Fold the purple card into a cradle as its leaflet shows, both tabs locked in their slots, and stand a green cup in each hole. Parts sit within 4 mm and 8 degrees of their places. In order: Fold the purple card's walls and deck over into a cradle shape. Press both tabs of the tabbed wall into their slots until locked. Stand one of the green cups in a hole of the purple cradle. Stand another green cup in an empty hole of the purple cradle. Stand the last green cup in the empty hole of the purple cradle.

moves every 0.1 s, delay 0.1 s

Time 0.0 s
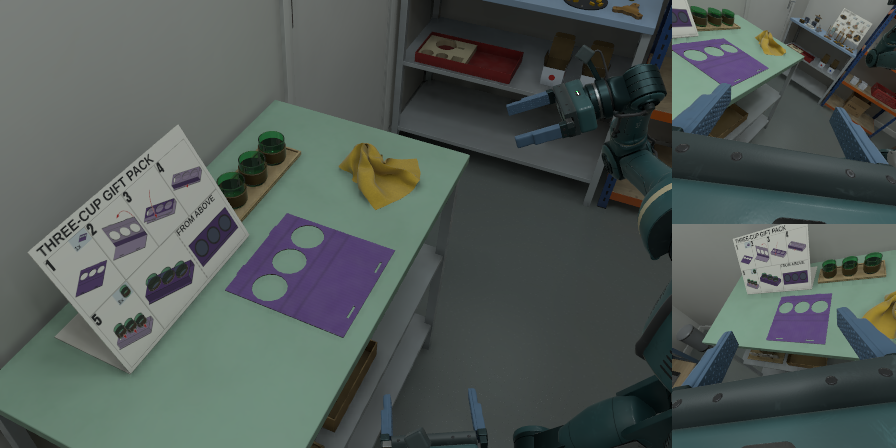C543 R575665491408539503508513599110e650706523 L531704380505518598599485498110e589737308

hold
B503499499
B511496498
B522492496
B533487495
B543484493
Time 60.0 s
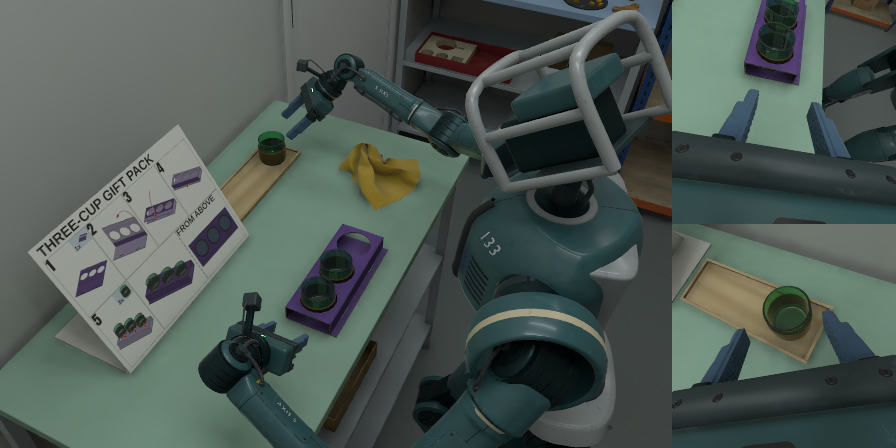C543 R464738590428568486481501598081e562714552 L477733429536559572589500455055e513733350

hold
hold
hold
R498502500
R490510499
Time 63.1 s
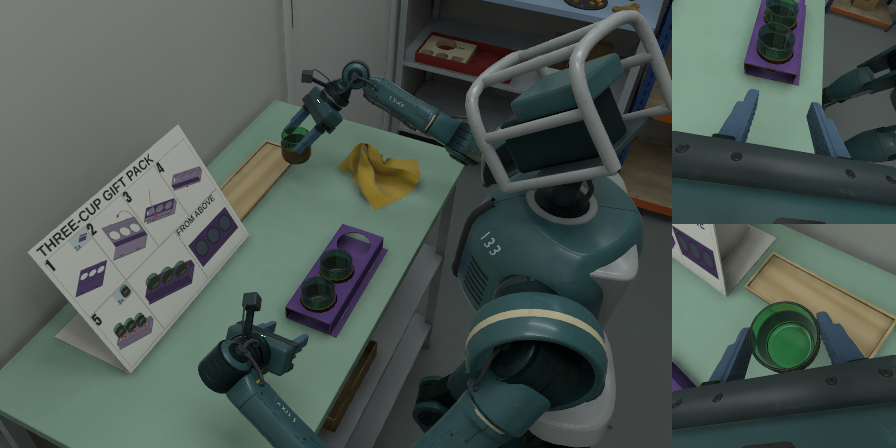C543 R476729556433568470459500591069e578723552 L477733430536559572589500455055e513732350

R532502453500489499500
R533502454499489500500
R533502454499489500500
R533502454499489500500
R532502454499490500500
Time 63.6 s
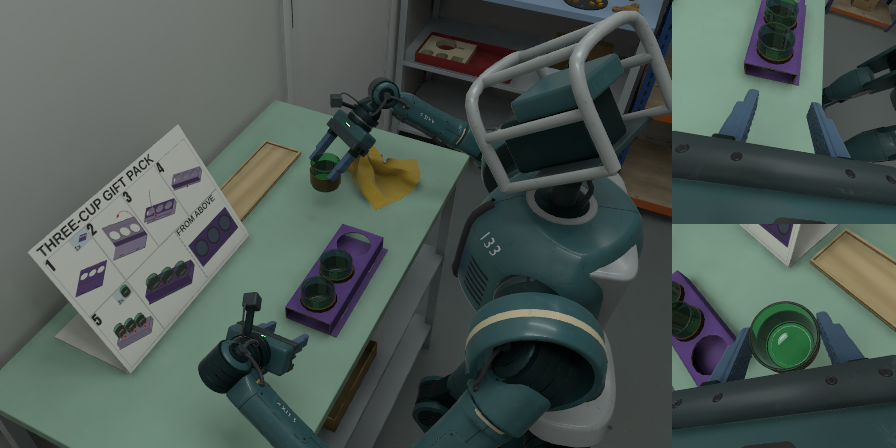C543 R495730531440568458442500582069e594728549 L477733430536559572589500455055e513733350

R532504453499489499500e519511487
R528509453500489499500
R522514454500489500500
R510520462499490500500
R500522473499492500500
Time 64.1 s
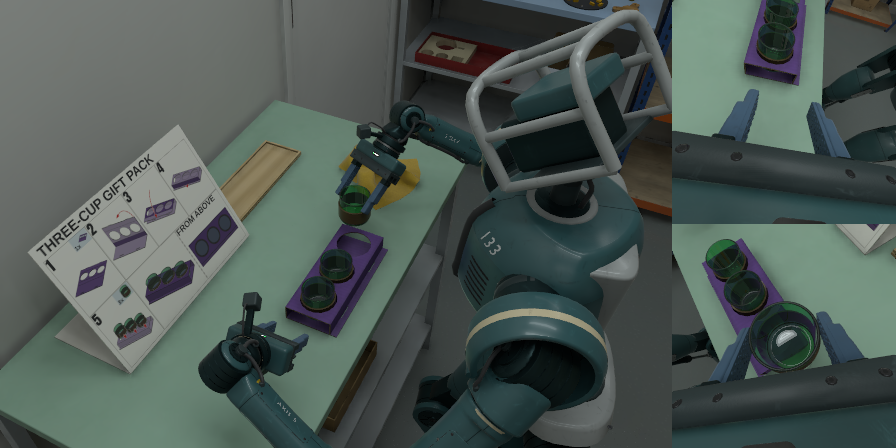C543 R508735509449569448429500570069e602733542 L477733429536559572589500455055e513732350

R496516485500495500500
R497508494500498500500
R499503498
hold
hold
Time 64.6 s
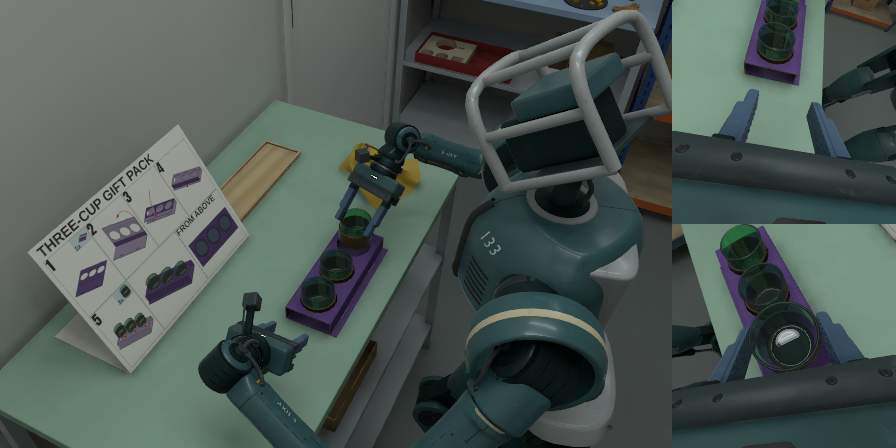C543 R506741503452568445424500566069e601734541 L477733430536559572589500455055e513732350

hold
R500500499
R499502498
R498503497
R499504497
R500504498
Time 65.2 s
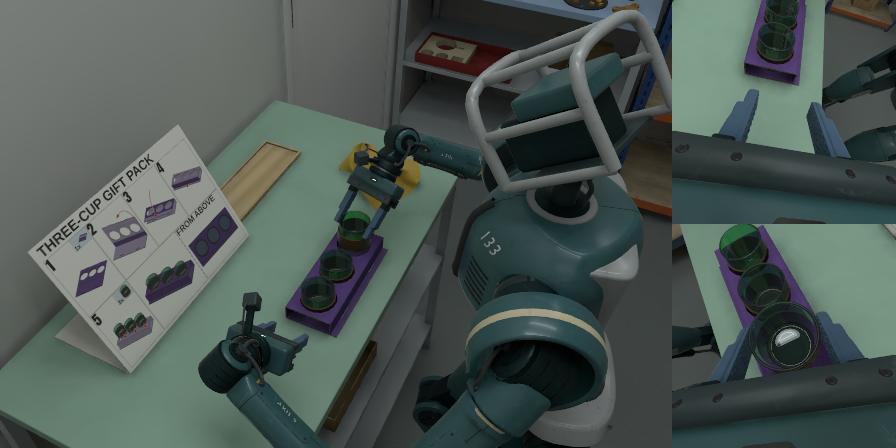C543 R506742502452568445425500566069e600735540 L477733430536559572589500455055e513732350

R500505500
R500505500
R500504500
R500504500
R500504500
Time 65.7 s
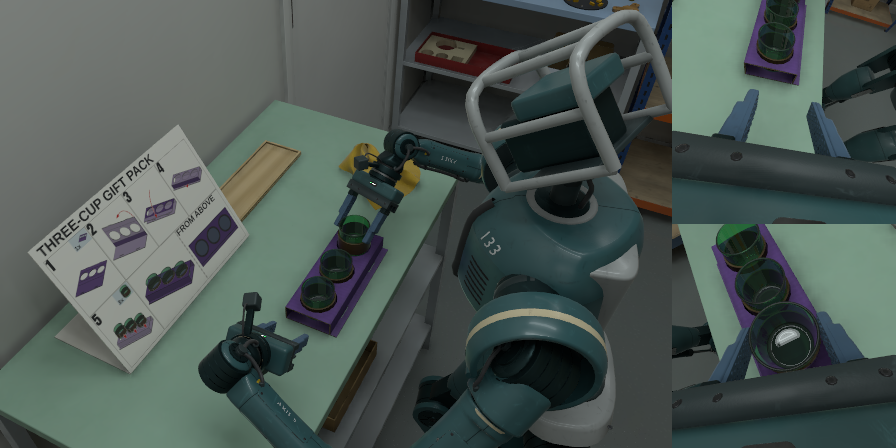C543 R506745502452568445425500566069e601736539 L477733429536559572589500455055e513732350

R500504500
R500504500
R500505500
R500505500
R500505500
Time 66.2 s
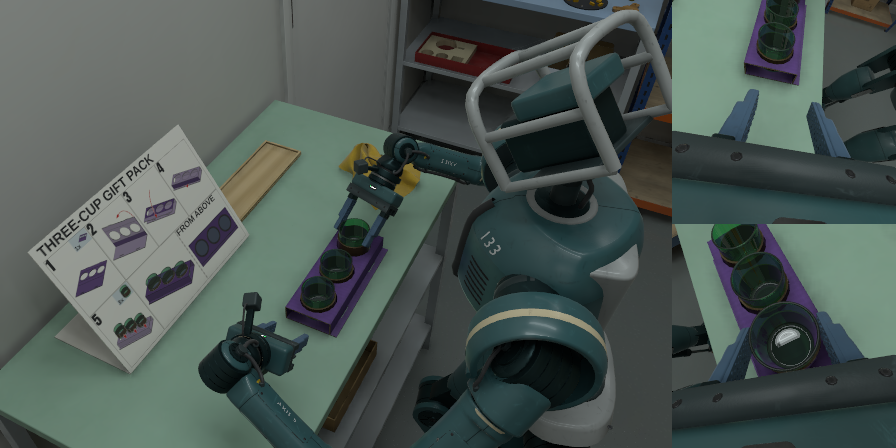C543 R506747502452568445425500566069e602736539 L477733430536559572589500455055e513732350

R500506500
R500506500
R500505500
R500504500
R501503500
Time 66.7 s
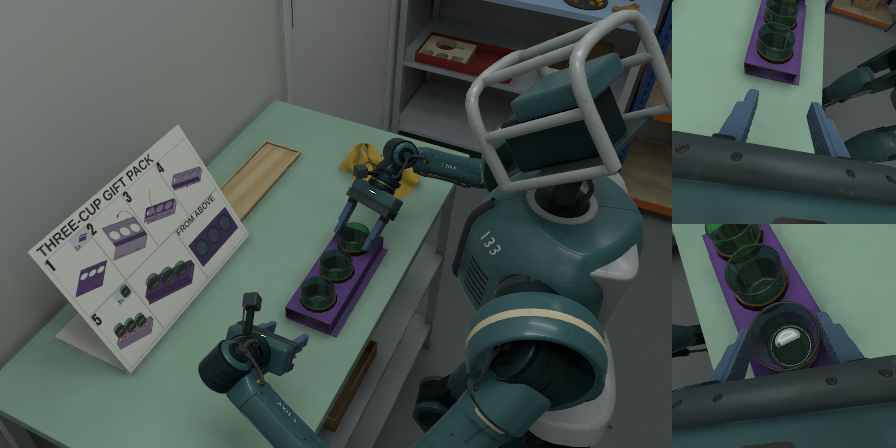C543 R506750502452568445425500566069e603737538 L477733430536559572589500455055e513732350

R501502500
hold
hold
R500500500500500500511
hold
hold
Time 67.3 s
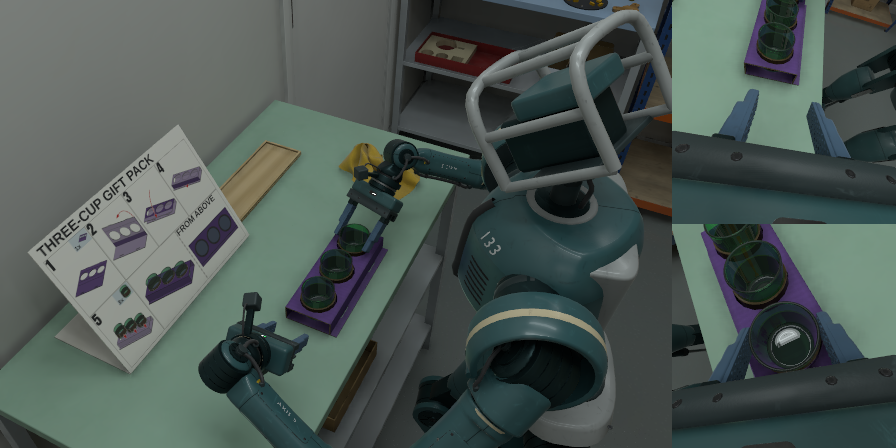C543 R506751502452568445425500566075e604737537 L477733430536559572589500455055e513732350

hold
R501496502
R505479507e498496506
R508462512
R508456517
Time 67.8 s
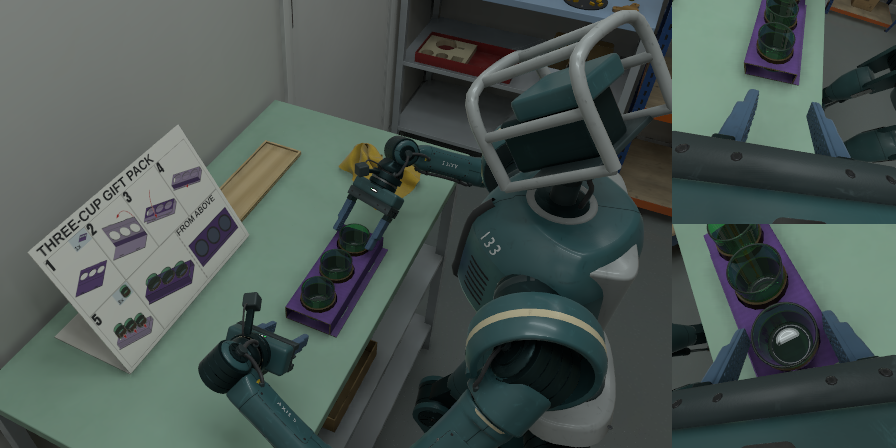C543 R508742505452568445425500566080e603735540 L477733429536559572589500455055e513733350

R505458522
R502462525
R499467525
R499473522
R499479517
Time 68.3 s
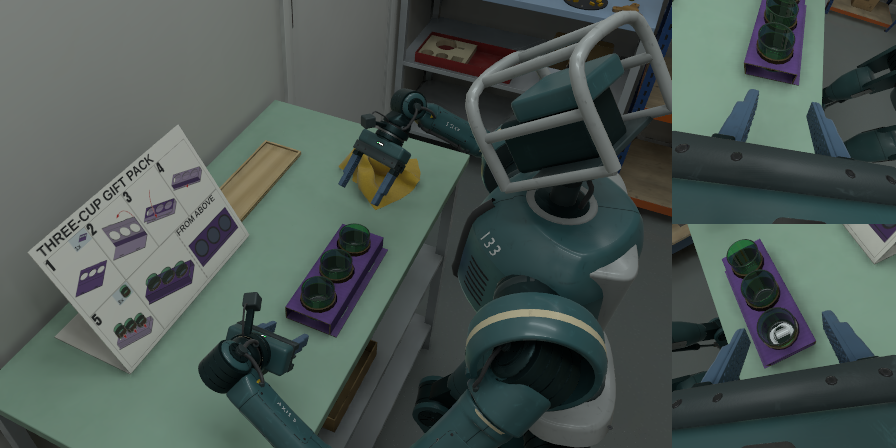C543 R509724517452568445425500566080e598725550 L477733430536559572589500455055e513733350

R500489509
hold
hold
hold
hold
hold
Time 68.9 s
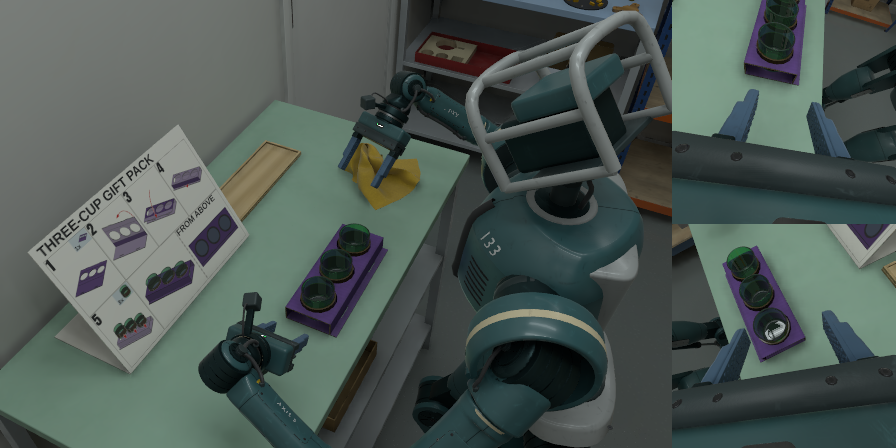C543 R509720520452568445424500566080e598724551 L477733430536559572589500455055e513733350

R499500500
hold
hold
hold
hold
hold
